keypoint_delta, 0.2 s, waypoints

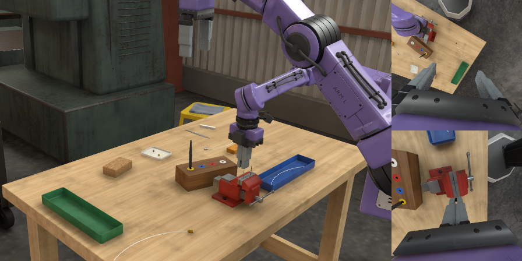R 174 587 1253, 0 100 1, 74 1 -67, 5. L 9 210 1094, 0 100 0, -44 0 -90, 94. Base. Camera 1559, 2 36 93, 100 -5 0

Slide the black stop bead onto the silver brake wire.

R500505500503500497496500504 L500500500
